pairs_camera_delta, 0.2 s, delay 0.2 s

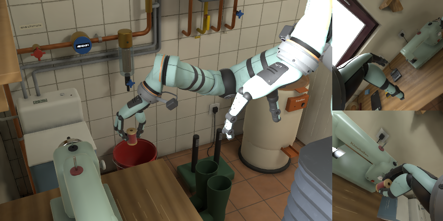R -93 65 937, 0 84 55, -98 11 -17, 18, tips 13 23 104, 20 53 105, 5 54 105. L 148 22 597, 0 84 55, 92 -22 34, 81, tips 13 10 103, 18 -89 104, 3 -89 105. Camera 849, 1 -84 -55

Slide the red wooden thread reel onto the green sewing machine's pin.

R: position x=-57 y=-14 z=-73 rotation rx=+0.0 ry=-0.3 rz=+0.2 grip=-15 thumb thumb_x=+0 thumb_y=+12 thumb_z=-3 index index_x=-1 index_y=-5 index_z=-1 middle middle_x=+0 middle_y=-6 middle_z=-2 | L: position x=+0 y=+0 z=+0
